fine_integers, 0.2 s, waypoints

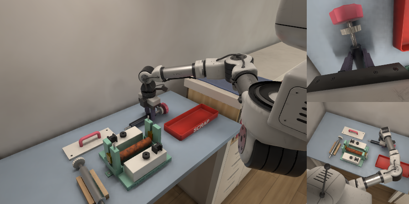R 780 -145 22, 0 -7 -100, -100 1 0, 29. Base. Camera 182 360 555, 65 -57 -50, -66 -75 0
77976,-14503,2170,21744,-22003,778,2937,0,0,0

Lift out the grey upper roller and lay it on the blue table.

77884,-14402,1869,21736,-21981,763,5439,-59,-5,2
